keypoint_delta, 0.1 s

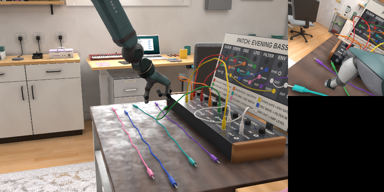R 51 324 1067, -8 97 25, 96 1 26, 49, tips 15 3 124, 15 90 125, 6 43 75. Camera 1188, 0 28 96, 100 1 0

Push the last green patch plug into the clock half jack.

R500523499496500499505500502t501501500i500500500m500500501
